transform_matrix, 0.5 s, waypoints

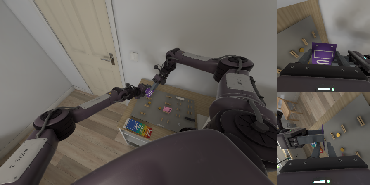R 498 -338 206, -5 55 -83, 23 -80 -55, 24. L 524 -302 180, 23 -80 -56, 5 -56 83, 78. Base. Head -26 52. Camera 125 -37 755, 56 -27 -79, -44 -90 0
right matrix: 0.972 0.231 -0.051 0.498 0.220 -0.802 0.555 -0.338 0.087 -0.550 -0.830 0.206; gripper: 0.024
left matrix: 0.971 0.051 0.234 0.524 0.222 -0.560 -0.798 -0.302 0.090 0.827 -0.556 0.180; gripper: 0.078
base: 0.000 0.000 0.000
head: -0.450 0.899

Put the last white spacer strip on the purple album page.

right matrix: 0.972 0.231 -0.050 0.498 0.219 -0.803 0.555 -0.351 0.088 -0.550 -0.831 0.222; gripper: 0.032
left matrix: 0.971 0.050 0.235 0.525 0.222 -0.559 -0.799 -0.301 0.092 0.827 -0.554 0.180; gripper: 0.068
